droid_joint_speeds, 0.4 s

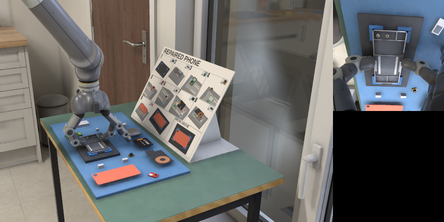R joints -15 51 -20 97 16 42 -36, 632 4 30, 1 1 -100, 100 9 1, 48, tips 0 -37 159, 30 107 170, 0 34 160, -30 107 170. Torso joints 798. Base. Camera 408 -1069 553, 38 85 -36, 91 -40 0

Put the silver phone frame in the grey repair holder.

[-0.01, -0.02, -0.01, 0.01, -0.01, 0.02, 0.00, 0.66, 0.000, -0.011, 0.010, 0.000, 0.000, 0.000, 0.000, 0.017, 0.012, 0.000, 0.000, 0.000, 0.000, 0.000, 0.000, 0.000]
